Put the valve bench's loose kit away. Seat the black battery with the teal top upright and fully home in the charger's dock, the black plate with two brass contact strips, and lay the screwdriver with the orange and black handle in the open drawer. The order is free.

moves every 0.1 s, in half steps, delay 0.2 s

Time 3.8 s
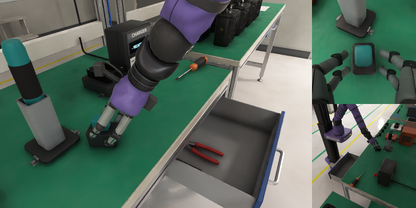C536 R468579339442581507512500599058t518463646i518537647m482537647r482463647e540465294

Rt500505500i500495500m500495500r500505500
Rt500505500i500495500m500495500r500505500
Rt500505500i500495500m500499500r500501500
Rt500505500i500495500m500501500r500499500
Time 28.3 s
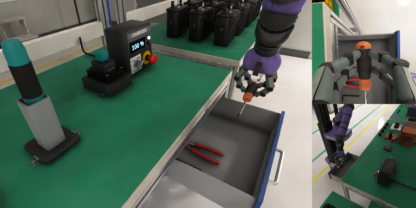C536 R573585387513594533582509444013t519487644i518516646m482520646r482480646e537477306

R502594502
R502598502e521550549
R502596500e527550548
R500584498e531542542
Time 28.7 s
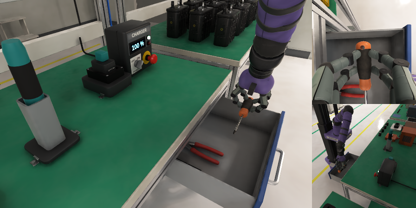C536 R573603388513594533582508444013t519487644i518516646m482520646r482480646e540485314

R500568500e534534534
R500554500e530528528
R500542500e527524522
R498532500e523518517
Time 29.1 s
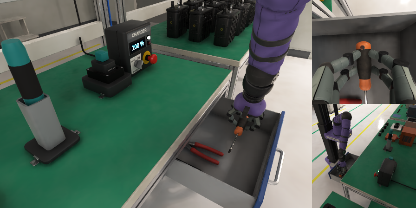C536 R573622388513594533582508444013t519487644i518516646m482520646r482480646e546495323

R500526498e519514513
R500516500e515508509
Re508504504
hold
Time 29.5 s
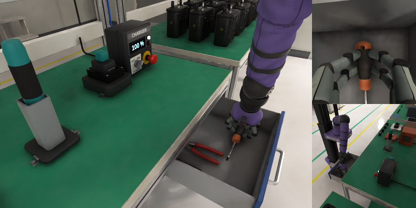C536 R573630388513594533582508444013t519487644i518516646m482520646r482480646e551499327

hold
hold
Rt500508497i500484493m500483494r500518494
R498502498t499500500i500499500m500499500r500501500
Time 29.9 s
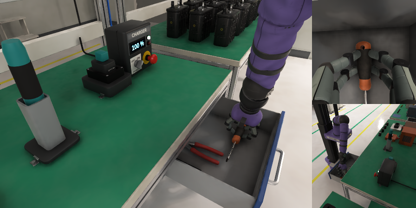C536 R573630388513594533582508444013t519487644i518517646m482520646r482480646e552500328

R500502500t500499500i500501500m500501500r500499500
Rt500498500i500502500m500502500r500499500
Rt500497500i500503500m500502500r500499500
R500498500t500496500i500504500m500502500r500498500
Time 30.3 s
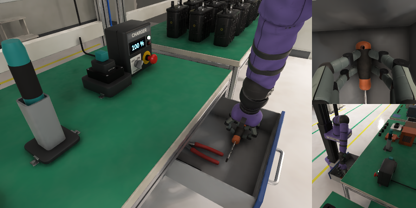C536 R573630388513594533582509444014t519486644i518517646m482522647r482478647e552500328

R500486500t500487502i500511501m500508500r500492500
R500470498t500483502i500511500r500489499
R498458498t500487502i500509500m500505500r500493500e475476478
R500450500t499495501m500502500r500498500e470474474
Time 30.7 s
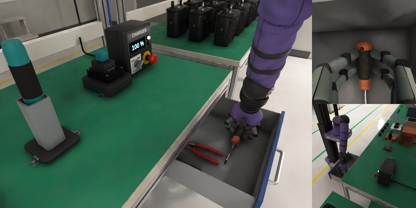C536 R573629388513594533582509444024t519481645i518521646m482525647r482475647e551499327

R500432500e464466466
R500414500e463456458
R500402498e463452452
R502396500t500497500i500503500m500503500r500497500e469452450
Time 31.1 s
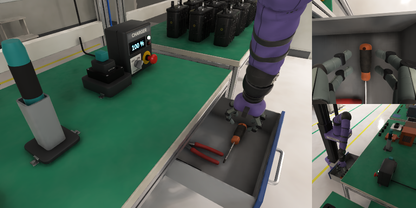C536 R573618388512594533582509444044t518469647i518530646m482530647r482469647e545493322

R504394498t500492500i500509500m500509500r500492500e477452448
R506396496t500486500i500514500m500514500r500486500e485454451
R510402493t500488500i500513500m500513500r500487500e491456455
R513414491
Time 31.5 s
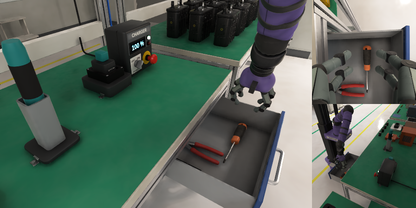C536 R573595388512594533582509444050t518467647i518533646m482533647r482467647e539482311

R512436493r500496500
R508458495
R504478498
hold
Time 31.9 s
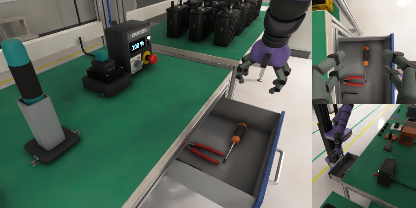C536 R576577386512594533582509444073t518455647i518545646m482545647r482455647e538473302

hold
hold
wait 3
R498500500
hold
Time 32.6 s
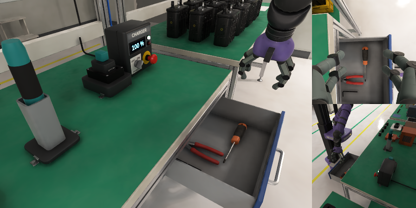C536 R576574386513594533582509444074t518455647i518545646m482545647r482455647e538472301

hold
hold
hold
hold
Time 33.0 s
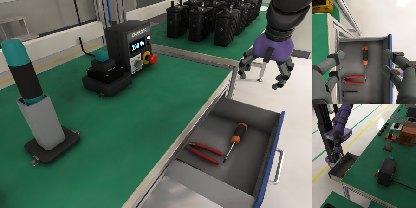C536 R576574386513594533582509444074t518455647i518545646m482545647r482455647e538472301

hold
hold
R500500500
hold
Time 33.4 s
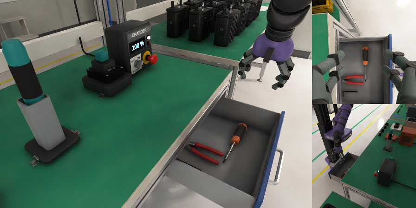C536 R576574386513594533582509444074t518455647i518545646m482545647r482455647e538472301

hold
hold
hold
hold
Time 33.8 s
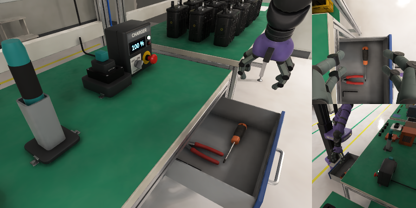C536 R576574386513594533582509444074t518455647i518545646m482545647r482455647e538472301

done
